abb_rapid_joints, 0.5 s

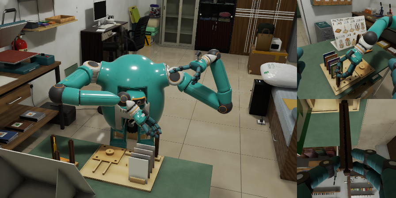R joints 96 44 -76 121 -119 44 126, 403 126 154, 21 70 -68, -96 29 0, 13, tips 0 -16 145, 12 15 146, -12 15 146. L joints 34 59 62 142 -61 90 -72, 280 247 413, 59 -75 -29, -78 -62 3, 126, tips 0 75 145, 12 -74 147, -12 -74 147. Torso joints 453. Base. Camera 1618 30 873, -91 4 -40, 2 100 4
T_ROB_R: MoveAbsJ [96.4,43.7,-76.0,120.7,-119.3,44.4,125.8], vmax, fine, tool0;
T_ROB_R: g_MoveTo 13.3;
T_ROB_R: Set_thumb [0.0,-15.6,144.7];
T_ROB_R: Set_index [11.5,14.8,146.1];
T_ROB_R: Set_middle [-11.5,14.8,146.1];
T_ROB_L: MoveAbsJ [34.1,59.3,62.2,142.2,-60.7,89.5,-71.7], vmax, fine, tool0;
T_ROB_L: g_MoveTo 126.1;
T_ROB_L: Set_thumb [0.0,75.1,145.4];
T_ROB_L: Set_index [11.5,-74.1,146.5];
T_ROB_L: Set_middle [-11.5,-74.1,146.5];
Set_torso [453.1];
Set_base [0.0,0.0,0.0];

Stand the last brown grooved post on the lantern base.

T_ROB_R: MoveAbsJ [109.1,49.2,-69.1,120.0,-98.4,48.5,120.2], vmax, fine, tool0;
T_ROB_R: g_MoveTo 0.3;
T_ROB_R: Set_thumb [0.0,-5.8,140.6];
T_ROB_R: Set_index [11.5,7.4,142.9];
T_ROB_R: Set_middle [-11.5,8.5,143.6];
T_ROB_L: MoveAbsJ [34.3,59.7,62.4,142.1,-60.6,89.4,-71.6], vmax, fine, tool0;
Set_torso [452.2];
Set_base [0.1,0.1,0.0];
